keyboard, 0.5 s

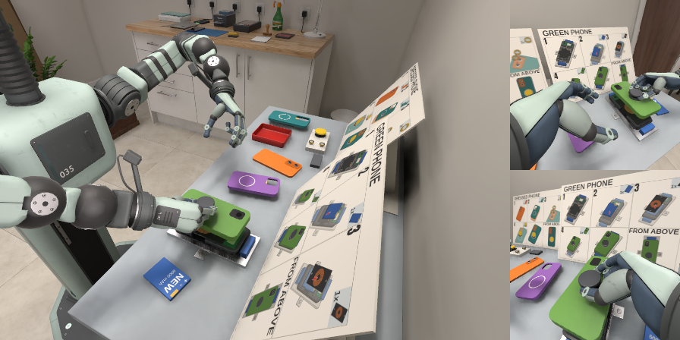R -91 398 375, 34 59 73, 91 0 -42, 12, tips 14 23 104, 14 57 105, 5 38 52, -9 36 47. L -73 336 541, -34 67 -66, -89 1 46, 62, tips 13 -2 104, 20 -77 105, 5 -77 105, -9 -34 56. Base. Camera 497, 2 62 78, 100 -3 0

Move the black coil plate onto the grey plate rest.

R> a41 r57 s63 k2 e5 j1 x12 thumb 1 2 -1 index 0 -1 -1 ring 0 1 0 L> a2 f17 s46 i5 e22 l14
